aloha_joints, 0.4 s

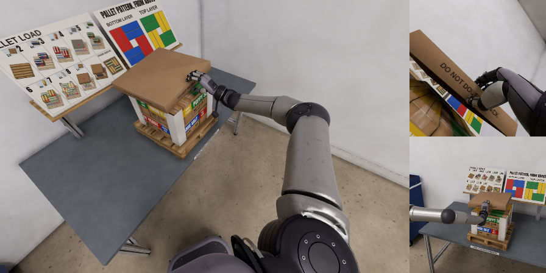R joints 96 50 51 67 -107 51 29, 678 -205 376, 73 55 -40, 29 28 92, 29, tips 12 21 104, 17 62 106, 4 63 106, -11 63 102. Torso joints 784. Base. Head -23 53. Camera 120 -32 789, 56 -23 -80, -39 -92 0
[1.668, 0.866, 0.887, 1.165, -1.860, 0.888, 0.499, 0.36, 0.012, 0.021, 0.104, 0.017, 0.062, 0.106, 0.004, 0.063, 0.106, -0.011, 0.063, 0.102, 0.784, 0.000, 0.000, 0.000, -0.401, 0.921]

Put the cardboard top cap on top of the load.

[1.666, 0.850, 0.866, 1.094, -1.882, 0.916, 0.560, 0.18, 0.017, 0.060, 0.084, 0.017, 0.040, 0.099, 0.004, 0.049, 0.101, -0.011, 0.059, 0.102, 0.784, 0.000, 0.000, -0.001, -0.400, 0.921]
